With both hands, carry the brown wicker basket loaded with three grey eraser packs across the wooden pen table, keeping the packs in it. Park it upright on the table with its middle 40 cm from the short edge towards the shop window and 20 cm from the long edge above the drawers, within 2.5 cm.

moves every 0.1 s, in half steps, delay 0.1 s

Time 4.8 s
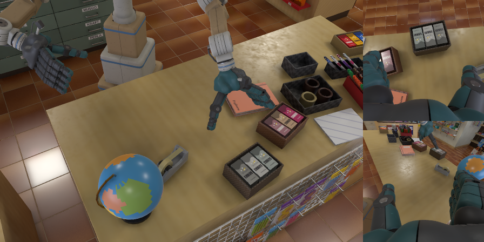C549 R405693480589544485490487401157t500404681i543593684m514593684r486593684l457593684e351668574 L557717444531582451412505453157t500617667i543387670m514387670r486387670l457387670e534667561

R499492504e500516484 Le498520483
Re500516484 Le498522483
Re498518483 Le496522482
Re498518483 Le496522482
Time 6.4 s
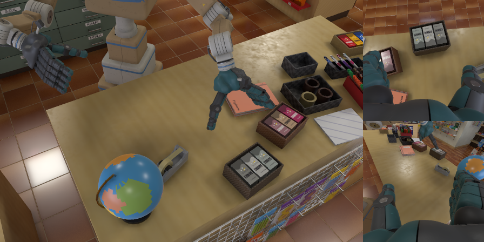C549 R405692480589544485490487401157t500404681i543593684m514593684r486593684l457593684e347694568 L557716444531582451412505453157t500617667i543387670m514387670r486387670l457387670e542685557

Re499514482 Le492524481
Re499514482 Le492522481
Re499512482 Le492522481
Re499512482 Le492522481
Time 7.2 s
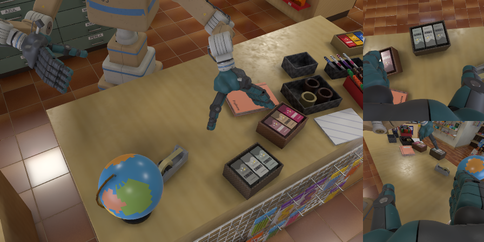C549 R405692480589544485490487401157t500404681i543593684m514593684r486593684l457593684e345704563 L557716444531582452412505453157t500617667i543387670m514387670r486387670l457387670e544693553

Re499512482 Le489524479
Re499512482 Le489524479
Re499514482 Le489524479
R499496504498498499500e499514482 Le489526479
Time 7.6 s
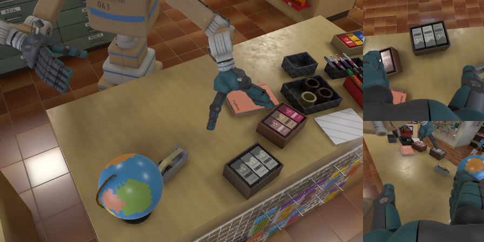C549 R405692480589544485490487401157t500404681i543593684m514593684r486593684l457593684e343709560 L557716444531582451412505453157t500617667i543387670m514387670r486387670l457387670e545697552

Re499514482 Le487526477
Re499514482 Le487526477
Re499514482 Le487526477
Re499514482 Le486528476
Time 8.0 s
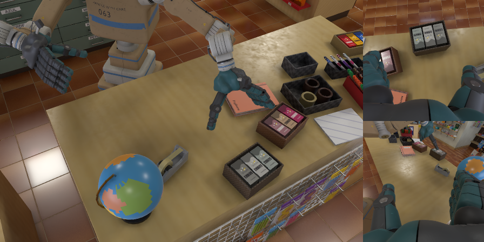C549 R405693480589544485491486401157t500404681i543593684m514593684r486593684l457593684e342713557 L557716444531582451412505453157t500617667i543387670m514387670r486387670l457387670e545701549

Re501512483 Le486526476
Re501508486 L498496503e486522479
Re503508487 Le486522479
Re503508487 Le486522479
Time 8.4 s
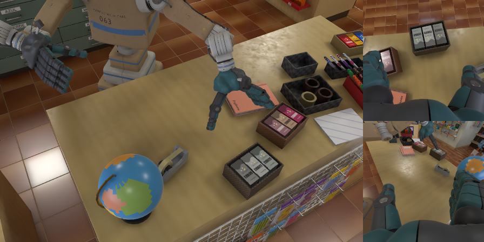C549 R405692480589543485491486401157t500404681i543593684m514593684r486593684l457593684e341716554 L557716444531582451412505453157t500617667i543387670m514387670r486387670l457387670e545705547

Re504508488 L500498503e485520480
Re503504490 L500498503e485518480
R499498504e503506490 L499498504e486518482
Re505506491 Le486518482
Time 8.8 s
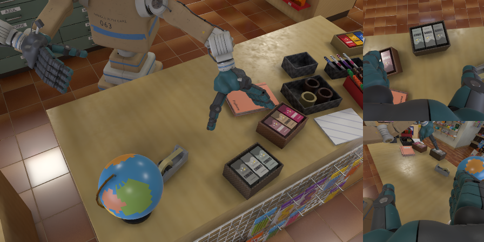C549 R405693480589543485491486401157t500404681i543593684m514593684r486593684l457593684e340719552 L557716444531582452412505453157t500617667i543387670m514387670r486387670l457387670e545707545

Re505502491 Le486516482
R498498503
Re505502494 L499498504e487514485
Le485514483
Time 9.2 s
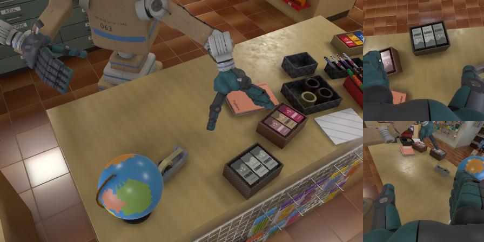C549 R405692480589543485491486401157t500404681i543593684m514593684r486593684l457593684e340720551 L557716444531582451412505453157t500617667i543387670m514387670r486387670l457387670e545709545

hold
R499498502
hold
hold
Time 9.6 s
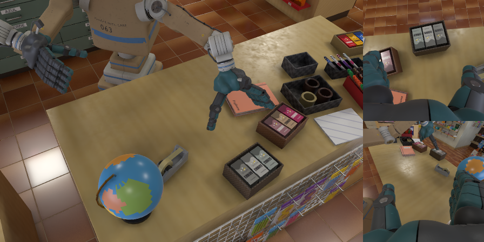C549 R405693480589543485491486401157t500404681i543593684m514593684r486593684l457593684e340720551 L557716444531582451412505453157t500617667i543387670m514387670r486387670l457387670e544709544

R499498504
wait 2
R502500501501500498500 L500498500
R515518494 L503508480496496499500
R534540486504502498500 L510520455490490497500
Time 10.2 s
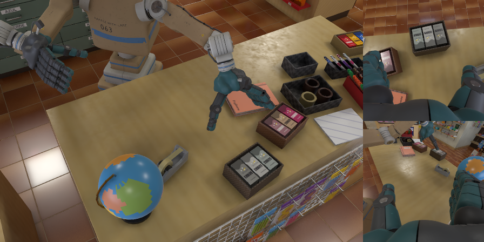C549 R406694480589543486491487401157t500404681i543593684m514593684r486593684l457593684e341721551 L557717442531581451412505452157t500617667i543387670m514387670r486387670l457387670e543710543

R553560475507502498500 L514534430485486496500
R561568471507502498500 L518538418482484496500
R553558478504500498500 L514532430484486495500
R537540486504502498500 L508520451487488495500
